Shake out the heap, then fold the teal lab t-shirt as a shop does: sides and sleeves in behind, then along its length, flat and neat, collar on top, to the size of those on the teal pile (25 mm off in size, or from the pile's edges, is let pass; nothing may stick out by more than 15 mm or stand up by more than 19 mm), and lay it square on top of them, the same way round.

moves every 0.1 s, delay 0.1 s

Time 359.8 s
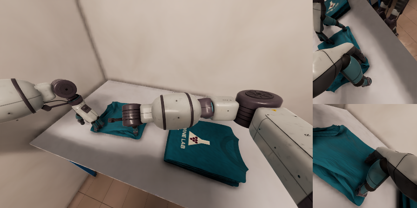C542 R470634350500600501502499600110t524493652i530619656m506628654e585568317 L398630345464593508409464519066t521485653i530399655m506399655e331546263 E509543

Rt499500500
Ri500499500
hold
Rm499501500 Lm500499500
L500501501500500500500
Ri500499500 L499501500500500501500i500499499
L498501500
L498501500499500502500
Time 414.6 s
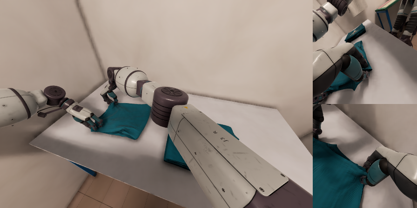C542 R415634399514599497403514520021t521533654i530575655m506573655e509564317 L403633345517598496403517519022t522462653i530428656m506410655e330549260 E509543

Rt500502499i500495500m500495500 Lt499496500i500507499
Ri500493500m500495500e500491502 Lt499496500i500508499
Ri500493499m500494499 Lt500495500i500507499
Ri500493499m500494499 Lt500495500
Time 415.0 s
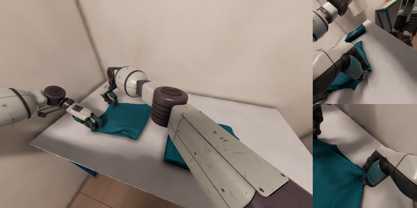C542 R415634399514599497403514520016t521532654i530569655m506567655e509563317 L403634345517598496403518519016t522459654i530433656m506411655e330549260 E509543

Rt501507499m500498499 Lt500494499i499504499
Rt502521495i499488495m500495497 Li499506498m500501500
Rt504534489i499480491m500492495 Lt501481493i499515494m500506498
Rt505538486i499477489m501489494 Lt503469488i498523490m500510497
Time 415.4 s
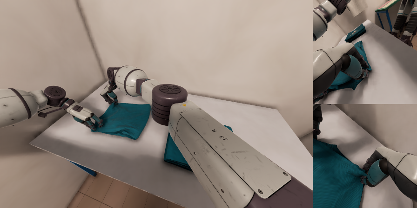C542 R415634399514599498403514520008t521535653i530564655m506563654e509562318 L403634345517598496403518519014t522457654i530435656m506411655e330549260 E509543

Lt504464484i498527488m500511497
Rt504534487
Rt504534487i499477489m500490495 Lm500505499
Rt504535487m500489495 Lt510471487
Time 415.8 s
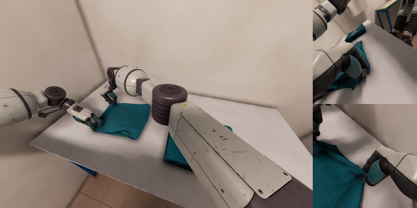C542 R415634399514599498403514520002t521540652i529563654m507562653e509562318 L403634345518598496404518519000t515449651i530440654m506420652e330549260 E509543

Ri499476489 Li498522489
Ri499475489m501488495 Lm500504499
Rt505536486 Lt512473488
Ri498475488
